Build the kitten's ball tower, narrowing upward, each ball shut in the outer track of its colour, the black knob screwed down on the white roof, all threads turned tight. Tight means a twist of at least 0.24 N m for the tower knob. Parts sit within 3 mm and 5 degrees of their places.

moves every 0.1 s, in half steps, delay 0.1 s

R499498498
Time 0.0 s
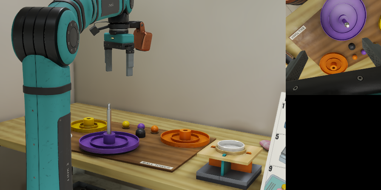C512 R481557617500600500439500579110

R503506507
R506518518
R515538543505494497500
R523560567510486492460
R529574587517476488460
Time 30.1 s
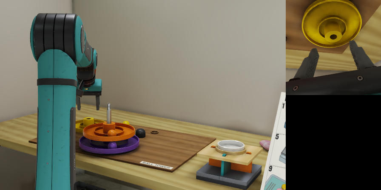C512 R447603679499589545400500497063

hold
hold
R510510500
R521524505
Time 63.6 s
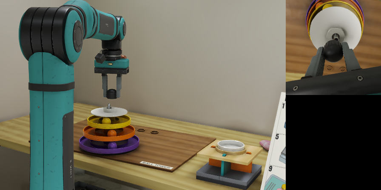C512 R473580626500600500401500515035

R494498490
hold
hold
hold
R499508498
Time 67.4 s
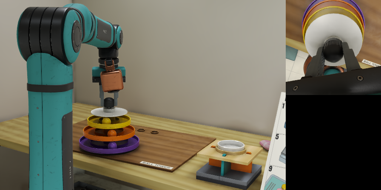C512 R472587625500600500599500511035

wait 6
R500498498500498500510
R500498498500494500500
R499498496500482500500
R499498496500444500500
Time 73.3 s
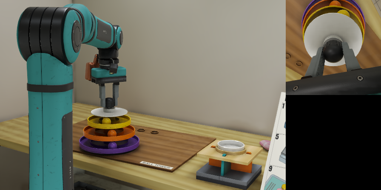C512 R472587625500600501404500471035

R499498496498654501500
R499498496500654502500
R499498496500654502500
R499498496500652502500
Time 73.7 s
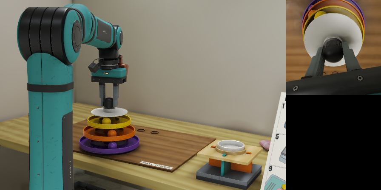C512 R472587625500600500413500550035

R499498498500652502500
R499498498500652502500
R499498498500654500500
R499498498500654500500
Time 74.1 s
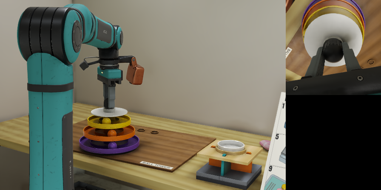C512 R472587625500600500477500597035

R499498498500654500500
R499498498500654500500
R499498498500652500500
R499498498500652500500
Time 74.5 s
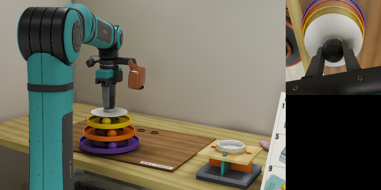C512 R472587625500600500556500583035

R499498498500652500500
R499498498500646500500
R499498498500608500500
R499496498500564500500
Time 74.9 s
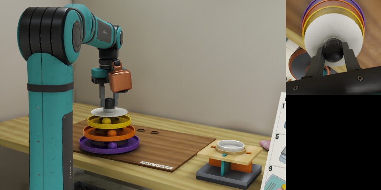C512 R472587625500600500598500521035

hold
hold
hold
hold
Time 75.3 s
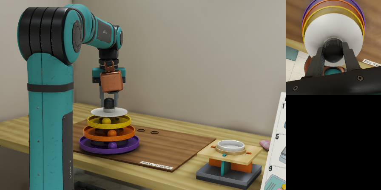C512 R472587625500600500600500509035

R499496498500492500510
R499496498500480500500
R500498498500442500500
R500498498500402500500
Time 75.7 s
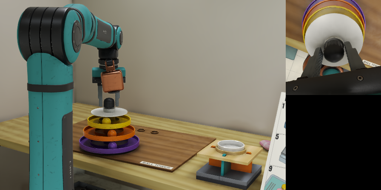C512 R472587625500600500598500518045

R500498498500370500500
R501496496502356500500
R499496496502350500500
R499498496502350500500
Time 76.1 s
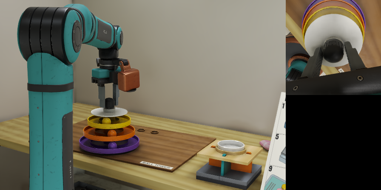C512 R472587625500600500562500578045

R499498498500348500500
R500498498500348500500
R500498498502348500500
R501496496502348500500
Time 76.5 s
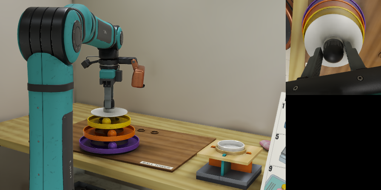C512 R472587625500600499486501599045

R499496496502348500500
R499496498502348500500
R499498498502350500500
R500498498502350500500
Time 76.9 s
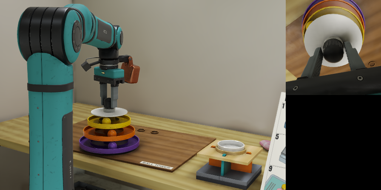C512 R472587625500600500418500558045

R501498496502348500500
R500496498502348500500
R500496498500348500500
R500498498500348500500
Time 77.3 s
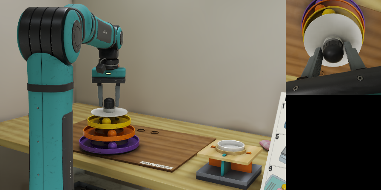C512 R472587625500600500402500481045

R500498498500348500500
R499498498502348500500
R499496498501348502500
R499496496500348500500
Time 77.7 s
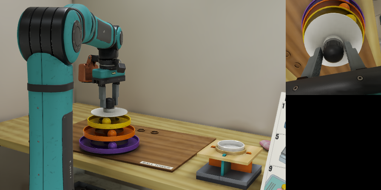C512 R472587625500600500447500415045

R500498498500350500500
R500498498500350500500
R500498498500348500500
R500498498500348500500
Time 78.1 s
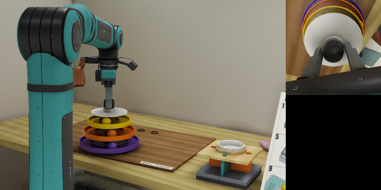C512 R472587625500600500524500403045

R499498496500348500500
R499496498500356500500
R499496498500394500500
R500496498500438500500
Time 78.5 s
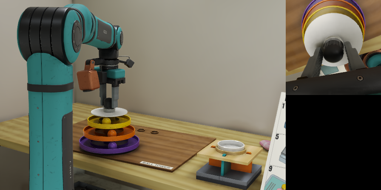C512 R472587625500600500585500447045

hold
R501498496500492500487
hold
hold
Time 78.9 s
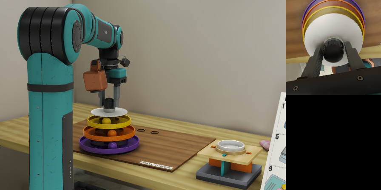C512 R472587625500600500590500457035

hold
R499498498500506500500
R499498498500544500500
R499498498500590500500
R499498498500626500500
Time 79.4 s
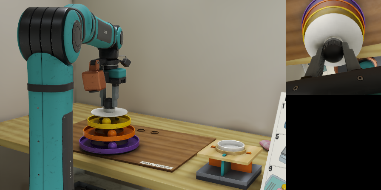C512 R472587625500600500581500442035

R499498498500644500500
R499498498500650500500
R499498498500652500500
R499498498500652500500
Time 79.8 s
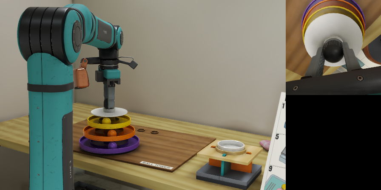C512 R472587625500600500517500401035

R499498498498652500500
R499498498498654500500
R499498498498654500500
R499498498498654500500
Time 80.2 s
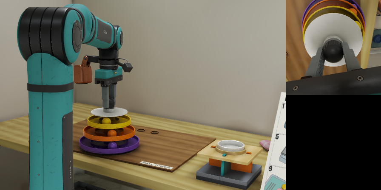C512 R472587625500600500439500420035

R499498498498652501500
R499498498498652501500
R499498498498652501500
R499498498500654502500
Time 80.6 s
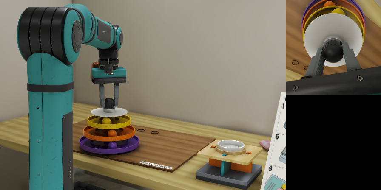C512 R472587625500600500401500490035

R499498498500654502500
R499498498500654502500
R499498498500654502500
R499498498500654502500
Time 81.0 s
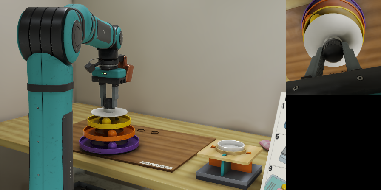C512 R472587625501600500425500566035

R499498498500652502500
R499498498500652502500
R499498498500652502500
R499498498500654502500
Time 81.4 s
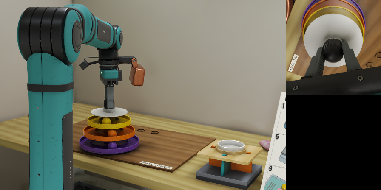C512 R472587625500600500496500600035

R499498498500654500500
R499498498500654500500
R499498498500652500500
R499498498500652500500
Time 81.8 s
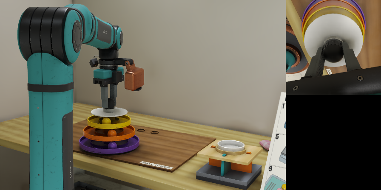C512 R472587625500600500571500571035

R499498498500646500500
R499498498500608500500
R500498498500564500500
hold
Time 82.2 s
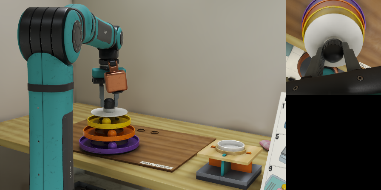C512 R472587625500600500599500514035

hold
hold
hold
R499498498500494500510
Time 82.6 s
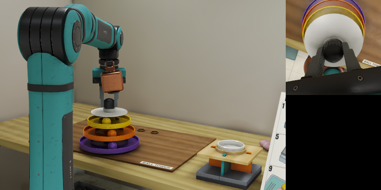C512 R472587625500600500599500510035

R499498498500480500509
R499498496502442500500
R499496496502402500500
R501496496502372500500
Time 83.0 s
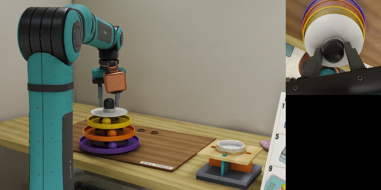C512 R472588625499600500594501533044

R500496498502358500500
R500498498500352500500
R500498498502350499500
R499498498502348499500
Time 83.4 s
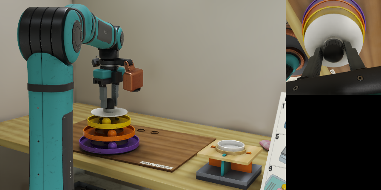C512 R472588625499600500545501590044

R499496496502348500500
R499496496502348500500
R500496498500348500500
R500498498502350500500
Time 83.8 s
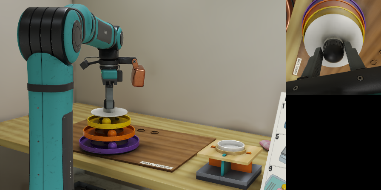C512 R472587625500600500466500594044

R500498498502350500500
R499498496502350500500
R499496496502348500500
R499496498502348500500
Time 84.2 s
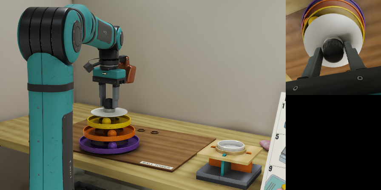C512 R472587625500600500408500540044

R500498498502348500500
R500498498500348500500
R500498498500348500500
R500496498500350500500
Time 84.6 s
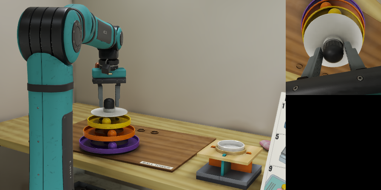C512 R472588625500600500408500461044

R499496498502350500500
R499496498502350500500
R499498496500348500500
R500498498500348500500
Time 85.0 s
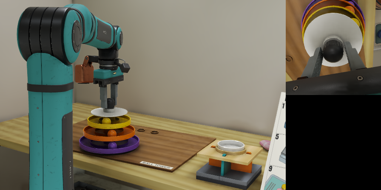C512 R472587625500600500464500407044

R500498498500348500500
R500498498500348500500
R500498498500348500500
R500498498500348500500
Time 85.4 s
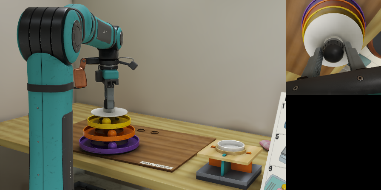C512 R472587625500600500544500410044

R499498498500356500500
R499496498500394500500
R499496496500438500500
hold
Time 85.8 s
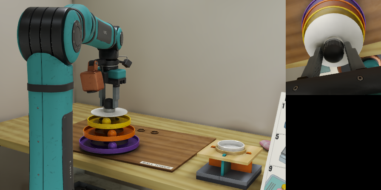C512 R472587625500600500589500454044

R501498496500492500487
R500498498
hold
hold
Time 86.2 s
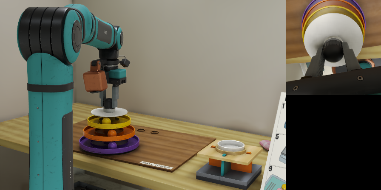C512 R472587625500600500590500457035

R500498498500508500500
R500498498500546500500
R500498498500590500500
R500498498500626500500
R500498498500644500500
